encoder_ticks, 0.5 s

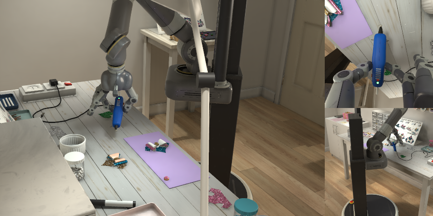R joints -13 40 63 105 -69 93 60, 326 376 853, 2 -28 -96, 100 7 0, 28, tips 0 -28 175, 30 100 174, 0 24 178, -30 94 176. Torso joints 612. Base. Camera 74 1805 1478, 5 -92 -39, -100 -8 4
1896,2505,2760,3243,1264,3102,2735,28,0,-28,175,30,100,174,0,24,178,-30,94,176,612,0,0,2048

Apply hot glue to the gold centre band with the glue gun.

1833,2493,2789,3278,1225,3100,2633,13,0,-5,168,30,100,174,0,-10,162,-30,94,176,612,0,0,2048
